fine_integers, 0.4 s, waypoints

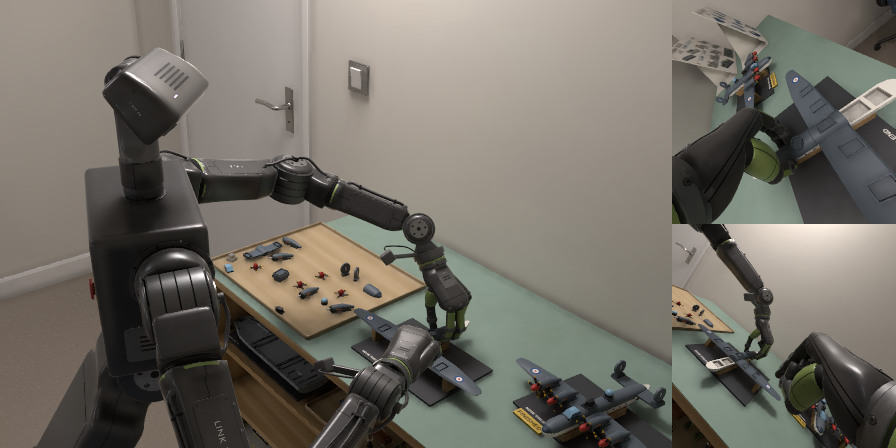R 440 -136 158, 45 47 -76, 55 53 65, 0, tips 21 44 80, 18 47 124, 6 44 74, -10 40 66, -22 38 59. L 597 66 52, 0 1 -100, -32 95 1, 23, tips 16 -25 124, 24 -63 125, 6 -62 125, -10 -43 56, -22 -42 51. Base. Camera -28 -1123 969, 28 85 -45, 95 -31 1
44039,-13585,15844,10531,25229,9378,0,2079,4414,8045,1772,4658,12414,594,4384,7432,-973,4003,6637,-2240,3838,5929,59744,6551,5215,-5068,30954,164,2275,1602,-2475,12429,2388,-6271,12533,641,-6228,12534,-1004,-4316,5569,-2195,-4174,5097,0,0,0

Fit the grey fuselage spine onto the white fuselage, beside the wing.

44041,-13580,15842,10528,25230,9366,0,2073,4429,8046,1751,4775,12498,612,4389,7508,-973,4004,6627,-2238,3839,5920,59741,6574,5239,-5068,30954,169,3024,1599,-1968,12440,2382,-6715,12565,656,-6665,12539,-1017,-4343,5555,-2156,-4173,5092,2,-7,-2
